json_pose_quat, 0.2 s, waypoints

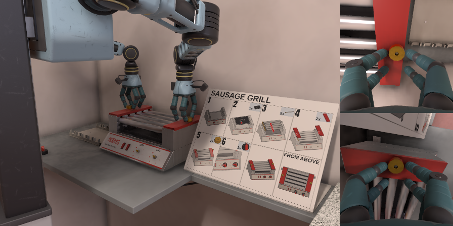R 474 86 164, 0 0 -100, -92 -40 0, 31, tips 19 -23 131, 19 24 131, -19 23 131, -19 -23 131. L 421 385 162, -1 0 -100, -30 96 0, 31, tips 18 23 131, 19 -23 131, -19 -23 131, -19 23 131. Base. Camera -187 -763 445, 56 79 -24, 82 -58 -1
{"right": {"position": [0.474, 0.086, 0.164], "rotation": [0.002, 0.835, -0.550, 0.001], "gripper": 0.031, "thumb": [0.019, -0.023, 0.131], "index": [0.019, 0.024, 0.131], "middle": [-0.019, 0.023, 0.131], "ring": [-0.019, -0.023, 0.131]}, "left": {"position": [0.421, 0.385, 0.162], "rotation": [0.002, 0.150, -0.989, -0.002], "gripper": 0.031, "thumb": [0.018, 0.023, 0.131], "index": [0.019, -0.023, 0.131], "middle": [-0.019, -0.023, 0.131], "ring": [-0.019, 0.023, 0.131]}, "base": [0.000, 0.000, 0.000]}

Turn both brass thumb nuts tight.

{"right": {"position": [0.474, 0.086, 0.162], "rotation": [0.001, 0.835, -0.551, 0.002], "middle": [-0.019, 0.024, 0.131]}}
